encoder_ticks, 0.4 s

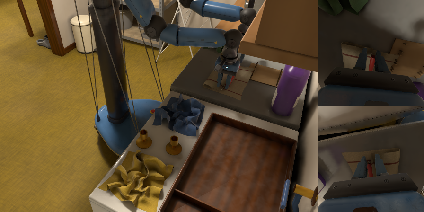R joints -9 27 69 0 -96 -81, 591 -135 889, 0 0 -100, -100 1 0, 26. L joints -12 29 66 0 -95 -79, 597 108 887, 0 0 -100, 100 -1 0, 26. Torso joints 756. Base. Camera 757 -1108 1610, -33 66 -67, 89 45 0
1945,2356,2836,2047,950,1130,26,1915,2377,2799,2049,968,1151,26,756,0,0,2048

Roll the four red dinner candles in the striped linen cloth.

1945,2357,2805,2047,981,1130,26,1914,2379,2764,2049,1002,1151,26,756,0,0,2048
